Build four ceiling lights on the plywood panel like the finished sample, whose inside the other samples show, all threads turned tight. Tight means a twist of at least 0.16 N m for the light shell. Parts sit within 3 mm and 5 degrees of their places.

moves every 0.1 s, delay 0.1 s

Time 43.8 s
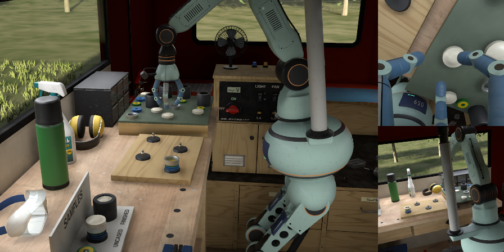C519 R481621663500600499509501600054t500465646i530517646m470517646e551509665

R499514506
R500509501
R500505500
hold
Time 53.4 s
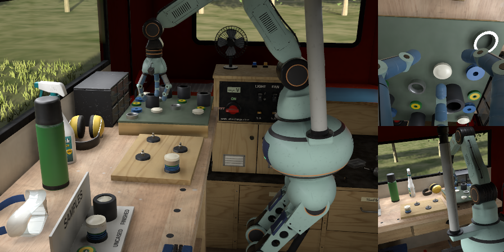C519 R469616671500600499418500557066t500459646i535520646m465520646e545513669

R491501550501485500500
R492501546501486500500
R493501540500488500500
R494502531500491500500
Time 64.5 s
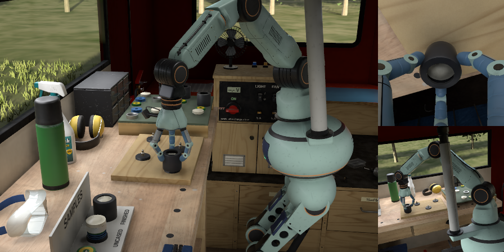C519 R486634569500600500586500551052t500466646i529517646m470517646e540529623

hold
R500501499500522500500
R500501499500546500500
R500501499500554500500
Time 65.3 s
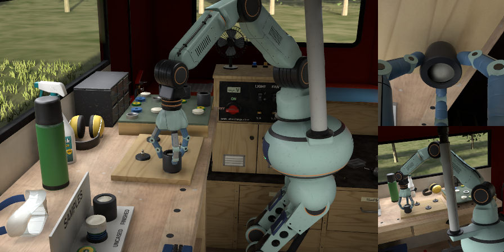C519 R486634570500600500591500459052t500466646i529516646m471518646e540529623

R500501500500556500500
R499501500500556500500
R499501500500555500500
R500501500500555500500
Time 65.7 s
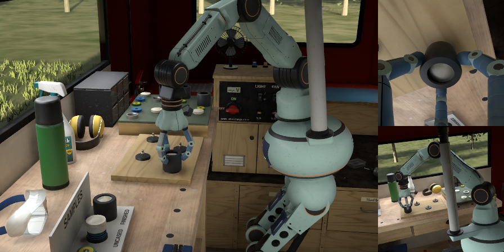C519 R486635569500600500532500405052t500466646i529516646m471518646e540529623

R500501500500555500500
R500501500500554500500
R500500500500554500500
R500500500500554500500
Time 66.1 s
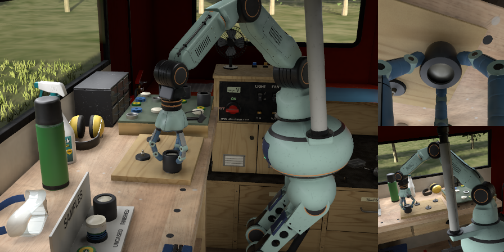C519 R486635569500600500451500413052t500466646i529516646m471518646e540529622

R500501500500555501500
R500500500500554501500
R500500500499554500500
R500500500499555500500
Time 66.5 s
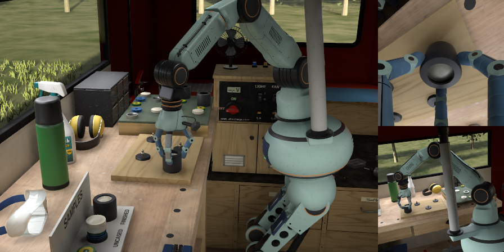C519 R486635569500600500403500476052t500466646i529517646m470518646e540529622

R500500500500555501500
R500500500500555501500
R500500500500554500500
R500500500500555500500
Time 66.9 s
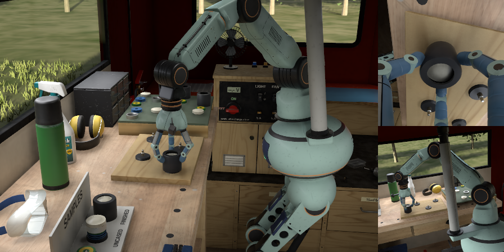C519 R486635569500600500417500555052t500466646i529517646m470518646e540529622

R500500500500554501500
R500500500500555501500
R500500500500555501500
R500500500500555501500
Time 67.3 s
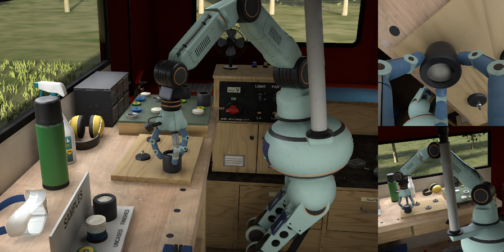C519 R486635570500600500484500599052t500466646i529517646m470518646e540529623

R500500499500550500500t500509498i490494497m510492497
R500500499500532500500t500503499i496498499m504497499
Rt500499500i501500500m499500500
Rt500497500i503501500m497501500
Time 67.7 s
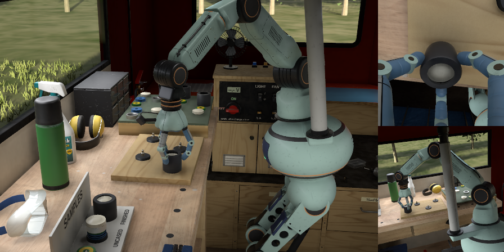C519 R486635570500600500551500586053t500466646i529517646m470518646e540529623

R500500500500500500500t500496500i503502500m497501500
hold
Ri502501500m498501500
hold
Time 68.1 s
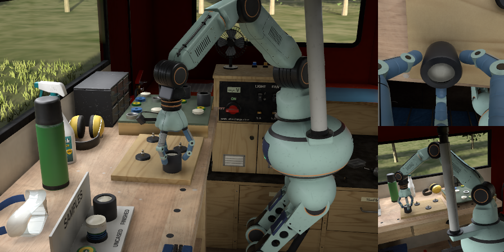C519 R486635569500600500552500586060t500462646i533519647m467519646e540529623

R500500500500496500500t500499500
R500500500500477500500i501501500m499500500
R500500500500457500500
R500500500500447500500
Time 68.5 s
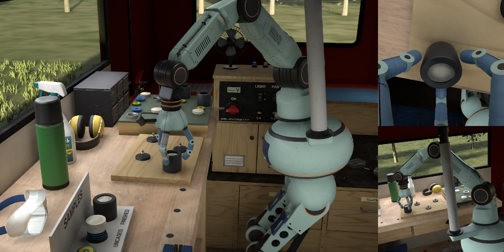C519 R486635569500600500530500596063t500461646i534520647m466520646e540529623

R500500500500446500500
R500500500500445500500
R500500500500445500500
R500500500501445499500
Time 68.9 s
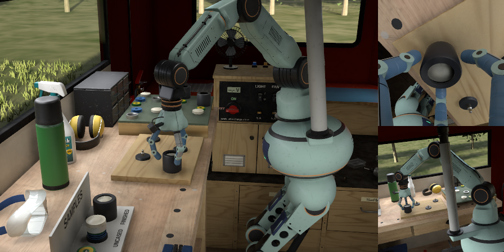C519 R486635569500600500450500586063t500461646i534520647m466520646e540529623

R500500500501446499500
R500500500500445500500
R500500500500445500500
R500500500500445499500
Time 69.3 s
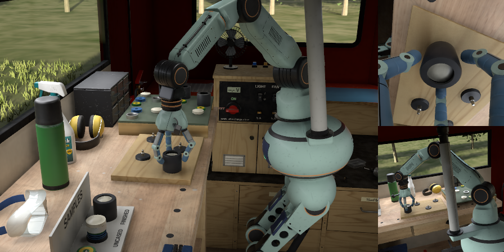C519 R486635569500600500402500521063t500461646i534520647m466520646e540529622

R500500500500445499500
R500500500500446500500
R500500500500446500500
R500500500500445500500
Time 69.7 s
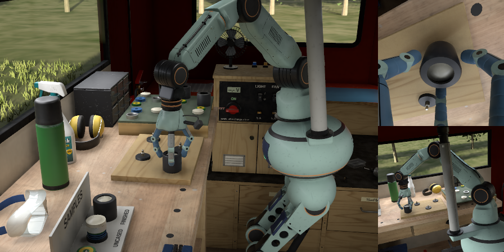C519 R486635569500600500419500442063t500461646i534520647m466520646e540529623

R500500500501445500500
R500500500501445500500
R500501500500445499500
R500500500500446499500
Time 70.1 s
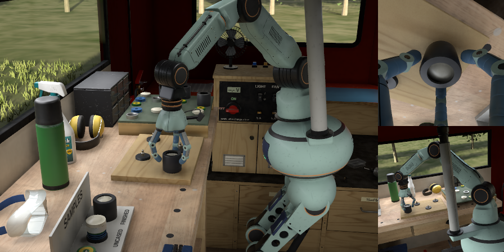C519 R486635569500600500488500401063t500461646i534520647m466520646e540529622

R500500500500445500500
R500500500500445500500
R500500500501445500500
R500500500501446500500
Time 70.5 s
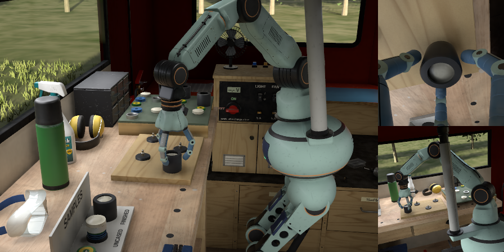C519 R486635569500600500566500425063t500461646i534520647m466520646e540529623

R500500500500445500500
R500500500500444499500
R500500500500446500500t500504500i496497500m504498500
R500500500500445500500
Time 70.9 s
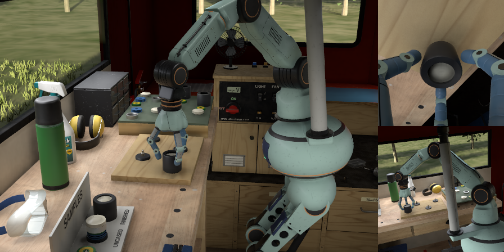C519 R486635569500600500599500487063t500461646i534520647m466520646e540529622

R500500500500450500500i496497500m504498500
R500500500500468500500t500504501i496498500m504498500
R500501500500489500500i500499500m504498500
Rt500500501i499499500m501499500
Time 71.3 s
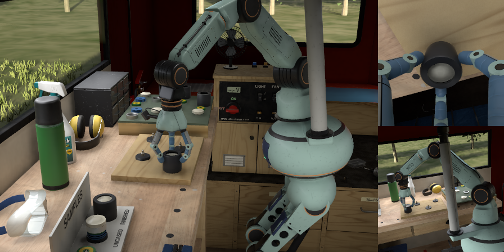C519 R486635569500600500584500554055t500465647i531518647m469518647e540529623

Rt500504498i492495498m507496498
Rt500509497i486491496m513493496
Rt500512496i483490494m516491494
R500500499500504500500i484491494
R500500499500523500500
R500500500500543500500m515492495
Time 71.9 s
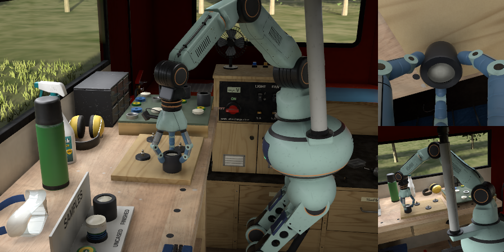C519 R486635569500600500588500548052t500466646i530517647m471517646e540529622

R500500500500553500500
R500500500500556500500
R500500500500554501500
R500500500500554501500
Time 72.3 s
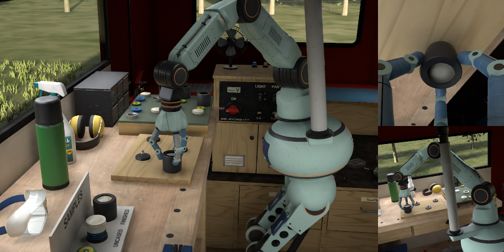C519 R486635569500600500596500471052t500466646i530517646m471517646e540529622

R500500500500555500500
R500500500500555500500
R500500500500554501500
R500500500500554501500
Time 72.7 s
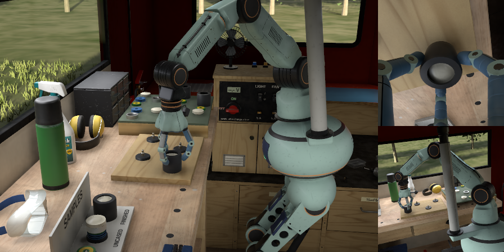C519 R486635569500600500544500410052t500466646i530517646m471516646e540530622

R500499500499555500500
R500499500499556500500
R500500500500554500500
R500499499500554501500
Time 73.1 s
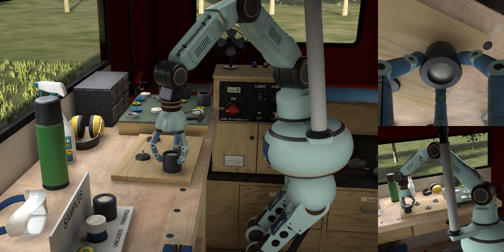C519 R486635569500600500463500407052t500466646i530517646m471516646e540529622

R500499499500555501500
R500499500500555500500
R500499500500555500500
R500499499500555501500
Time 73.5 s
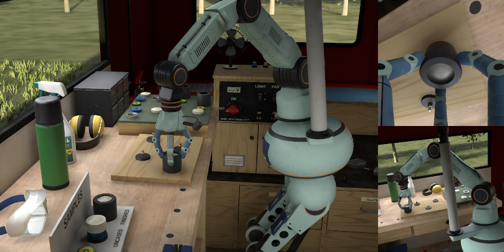C519 R486635569500600500406500465052t500466646i529517646m470516646e540530622

R501499499500555501500
R500499500499555501500
R500499500499555500500
R500499499500556500500
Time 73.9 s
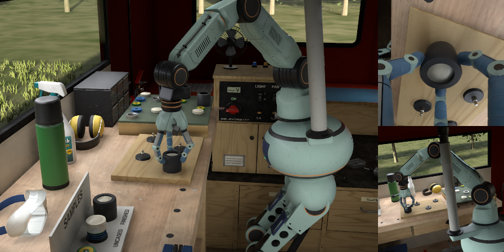C519 R486635569500600500411500545052t500466646i529517646m470516646e540529622

R500499499500556500500
R500499499500554501500
R500499500500554501500
R500499500500555501500
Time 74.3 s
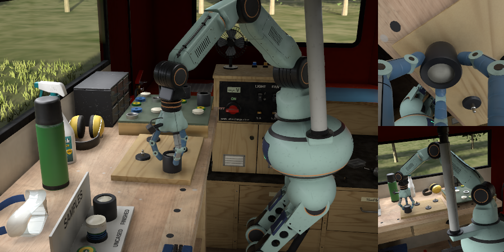C519 R486635569500600500474500597052t500466646i529517646m470517646e540530622

R500499499500555500500
R500499499500551500500t500508497i488494496m512495496
R500499500500532501500t500503499i496498499m504498499
Rt500499500i501500500m499500500
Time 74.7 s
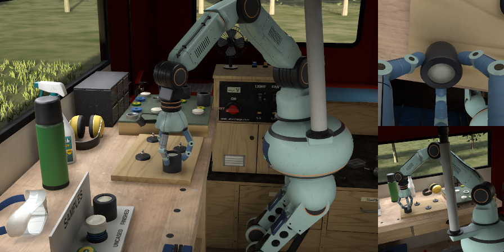C519 R486635569500600500548500587053t500466646i530518646m470517646e540530622

R500499500500501500500t500496500i502501500m497501500
R500499500t500495500i503502500m496502500
hold
hold
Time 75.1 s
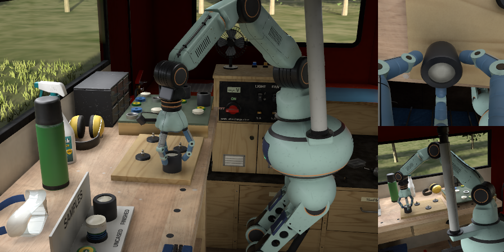C519 R486635569500600500552500586060t500462646i533519647m467519647e540529622

hold
R500500500500496500500i501500500
R500500500500477500500m499500500
R500500500500456500500
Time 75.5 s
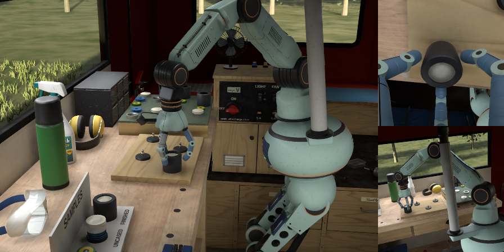C519 R486635569500600500545500589063t500461646i534520647m466520647e540529622

R500500500500447500500
R500500500500446499500
R500500500500446499500
R500500500500446500500
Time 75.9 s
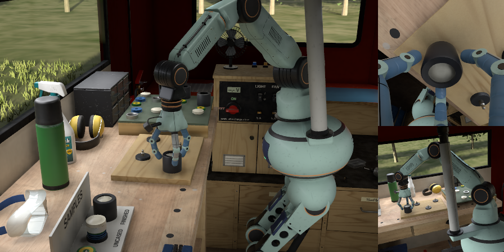C519 R486635569500600500469500595063t500461646i534520647m465520647e540529622

R500500500500445500500
R500500500500446500500
R500500500500445500500
R500500500501445500500
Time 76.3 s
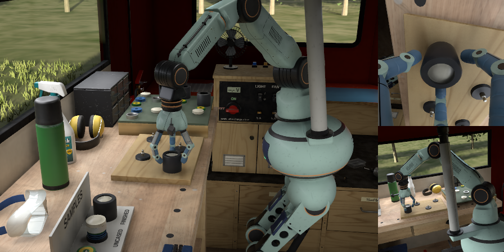C519 R486635569500600500413500550063t500461646i534520647m465520647e540529622

R500500500501445499500
R500500500500445499500
R500500500500446500500
R500500500500445500500
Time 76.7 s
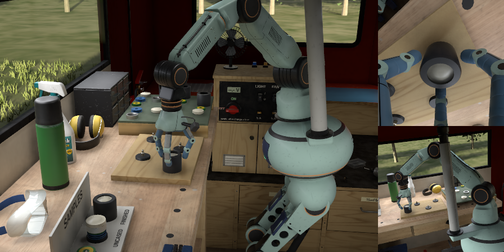C519 R486635569500600500405500469063t500461646i534520647m465520647e540529622

R500500500500445499500
R500500500501446499500
R500500500500444500500
R500500500500446500500
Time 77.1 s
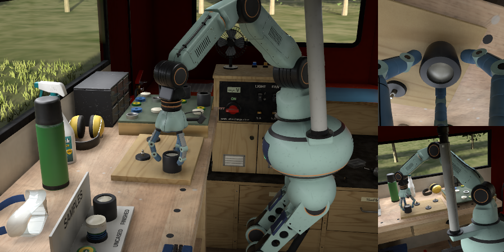C519 R486635569500600500469500405063t500461646i534520647m465520647e540529622

R500500500500446500500
R500500500500446500500
R500500500500446500500
R500500500501445500500
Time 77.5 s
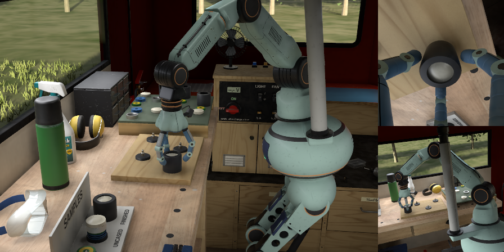C519 R486635569500600500549500413063t500461646i534520647m465520647e540529622

R500500500501445500500
R500500500500446500500
R500500500500445499500
R500500500500446500500t500504501i495498500m504498500
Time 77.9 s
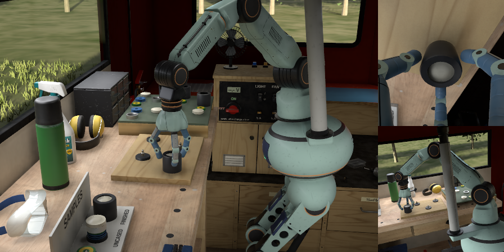C519 R486635569500600500597500477063t500461646i534520647m465520647e540529622

R500500500500445500500
R500500500500449500500t500504500i495497500m504498500
R500501500500468500500t500506500i500499500m504498500
R500502500t500501500m504498500
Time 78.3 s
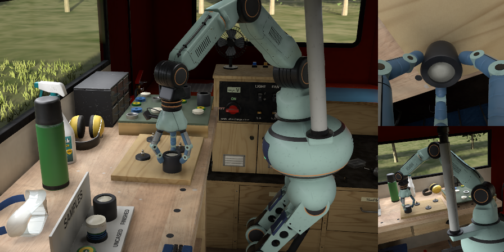C519 R486635569500600500586500551056t500464647i531519647m469518647e540529622

Rm501500500
R500501500500500500500t500505498i492495498m505497498
Rt500511497i486492496m511494497
Rt500514496i482490494m515491495
R500500500500504500500
R500500500500523500500
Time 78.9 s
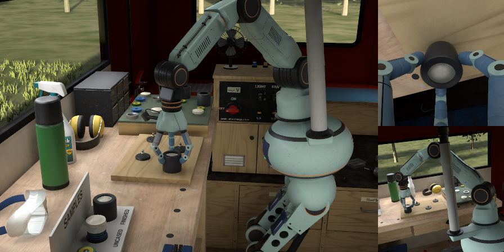C519 R486635569500600500584500554052t500466647i530518647m471517646e540529622

R500500500500544500500
R500500500500553500500
R500500500500555500500
R500500500500555500500
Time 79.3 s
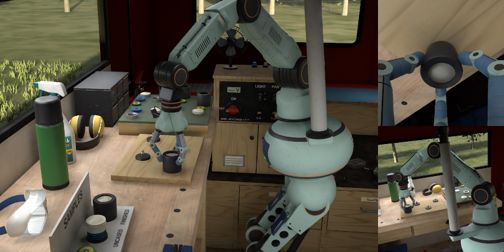C519 R486635569500600500600500503052t500466647i530518647m471516646e540530622

R500500500500555500500
R501500500500556501500
R501500500500554501500
R501500500500554500500
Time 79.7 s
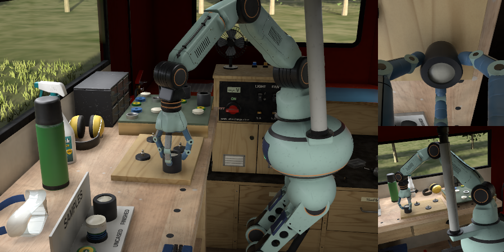C519 R486636569500600500569500427052t500466647i529518646m471516646e540530622

R500500500500554500500
R500500500500555500500
R501500499499555500500
R501500499500556501500
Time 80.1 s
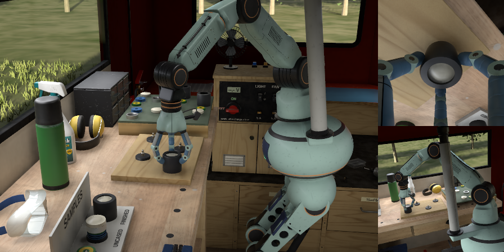C519 R486636569500600500494500400052t500466647i529518646m471516646e540530622

R500499499500556501500
R500499499500554500500i486490495m516493495
R500500499499554500500
R500499499499554501500
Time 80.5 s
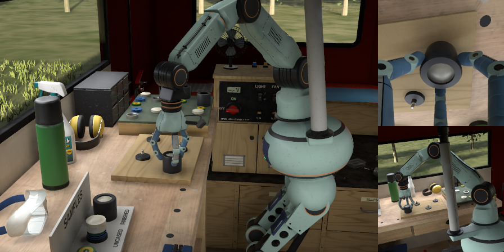C519 R486636569500600500428500431052t500466647i529518646m470516646e540530622

R500499499500555501500
R500499499500556500500
R500499499500555500500
R500499499500554501500
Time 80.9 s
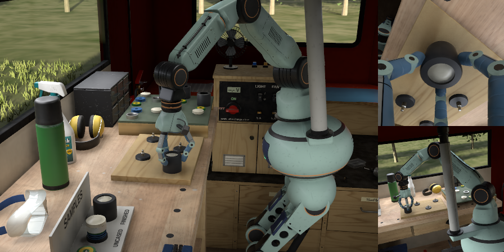C519 R486636570500600500401500517052t500466647i529518646m471517647e540530622

R500499499500555501500
R500499499499554501500
R500499499500555501500
R499499499500555500500
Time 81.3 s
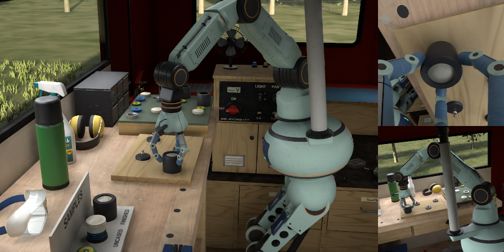C519 R487636569500600500446500584052t500467647i529518647m471517647e540530622

R499499500500555500500
R500499500500554501500i484489494m515491494
R500499500500551501500t500509497i488492496m512493496
R500499500500533500500t500503499i496497499m504498499
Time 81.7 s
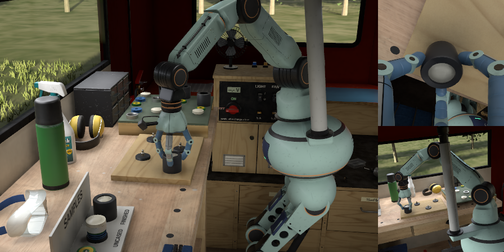C519 R487636569500600500525500597052t500467647i530518647m471517646e540530622

Rt500499500i501501500m499501500
Rt500497500i502502500m497502500
Rt500495500i504503500m495502500
Rt500494500i504502500m495502500
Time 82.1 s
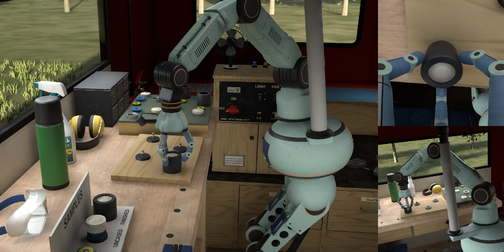C519 R486636569501600500552500586056t500465647i532519647m470518647e540530622

Rt500497500i502500500m497501500
hold
R500500500500497500500
R500500500500480500500
